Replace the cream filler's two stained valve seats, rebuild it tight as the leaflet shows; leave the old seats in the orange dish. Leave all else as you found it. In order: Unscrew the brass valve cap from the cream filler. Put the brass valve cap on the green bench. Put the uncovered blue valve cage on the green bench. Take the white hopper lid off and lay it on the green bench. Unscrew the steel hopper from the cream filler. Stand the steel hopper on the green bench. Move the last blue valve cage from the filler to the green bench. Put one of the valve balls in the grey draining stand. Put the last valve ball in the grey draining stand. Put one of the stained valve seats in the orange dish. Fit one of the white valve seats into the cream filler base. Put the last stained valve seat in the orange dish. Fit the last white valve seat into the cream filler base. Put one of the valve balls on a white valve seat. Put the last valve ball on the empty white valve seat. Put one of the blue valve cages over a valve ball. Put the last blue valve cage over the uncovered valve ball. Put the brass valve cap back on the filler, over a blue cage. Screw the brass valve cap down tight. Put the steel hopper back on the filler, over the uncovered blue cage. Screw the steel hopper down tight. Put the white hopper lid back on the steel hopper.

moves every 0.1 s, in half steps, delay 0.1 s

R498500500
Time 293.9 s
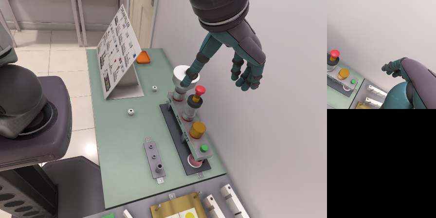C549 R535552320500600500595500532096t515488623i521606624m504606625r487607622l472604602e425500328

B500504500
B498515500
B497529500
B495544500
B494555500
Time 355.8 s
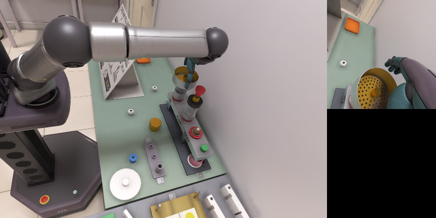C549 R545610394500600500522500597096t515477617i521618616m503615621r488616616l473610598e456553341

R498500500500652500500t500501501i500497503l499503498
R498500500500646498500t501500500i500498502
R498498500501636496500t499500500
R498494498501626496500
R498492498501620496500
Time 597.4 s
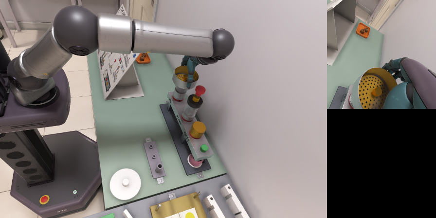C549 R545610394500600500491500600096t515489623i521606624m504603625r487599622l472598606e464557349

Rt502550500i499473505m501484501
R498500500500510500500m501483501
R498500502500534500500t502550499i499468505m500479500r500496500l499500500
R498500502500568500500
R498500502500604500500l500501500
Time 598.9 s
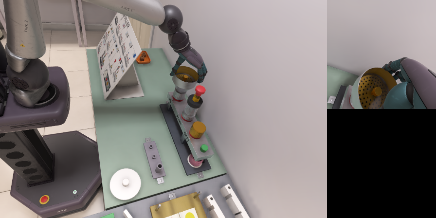C549 R544610394500600502600500492096t515492624i521605624m503602625r487596622l472597606e433534377

R500502498498622502500t500529503i500483504m501489500r501498500e547522564
R500500498498616502500t500503500i500498500m500499500r500499500
R500500498498594502500t500498500i500502499m500502500r500502500l500502499
R498500498498566502500t500497499i500504498m500504500r500504500l500503498
R498500498498526502500t500493497i500510494m500510496r500512498l500510494
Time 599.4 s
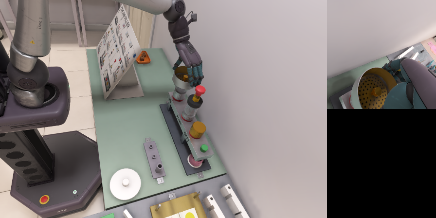C549 R545610394501600501569500428096t515488623i521606624m503604625r487597622l472598606e441538387

R496498497498482502500t501487493i500512492m500512495r500517495l500510494
R498498498500438502500t500489493i500506496m500509495r500514495l500511493
R498498498500404500500t500495497i500501500m500504498l499507495
R498498498500384500500t502501500
R496498499500378498500t501502501
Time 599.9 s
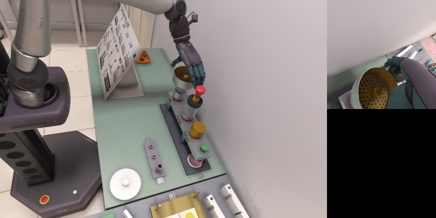C549 R545610394499600500584501446096t515477617i521616618m503616620r487615617l472611597e436536382

R498498500500380498500t502501500
R498498498500384498500t500500501r500501500
R501496496500386498500t499500500
R501496496501386496500t498500500
R500496498503380496500e547526403
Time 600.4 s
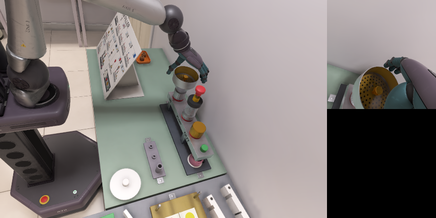C549 R544610394498600499598502520096t516479618i521614619m503616620r487616617l471612596e435535369

R500494498505368497500
R500494500504354499500
R500494498504346499500
R498494498504352499500
R497496495504370499500
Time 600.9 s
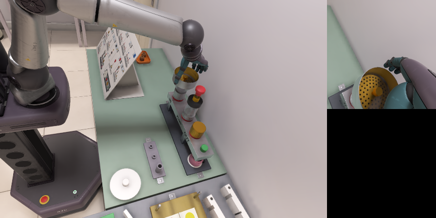C549 R545610394500600498546502589096t515479618i521614619m503616620r487616617l471612596e452546351

R497498495504402501500t500510505i500488506m501488505r501487505l501489508
R496500497502436502500t500511506
R496500499502478502500i500488505m500489504r500488504l501490507
R496500499500524500500t500509503i500497501m500491502r500492501l500493504
R496500497500568500500t501500500i500502499l500497502
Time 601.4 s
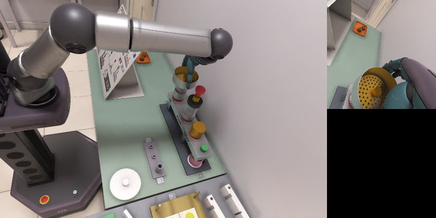C549 R545610394500600500496500600096t515487623i521605624m504603625r488603622l472601604e463555349

R496500499500608500500t501500500m500499500r500498500
R498500500500634500500t501517504i499492503m500495501l500501499
R498500498500650500500t501538504i499482504m500489501
R498498498500650498500t502553500i499474504m500484500
R498500498500642498500t501551500
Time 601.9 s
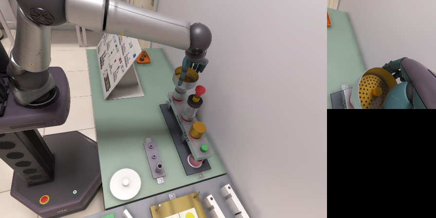C549 R544610394499600499564501577096t515491624i521605624m504602625r488600622l473596606e443540358

R498500498500630498500t501552499i499472505m500480500r500497500l499501500
R500500498501622496500
R500500498501616496500m501479500
R500500498501616496500i499469505r500493501
R500500498500620498500
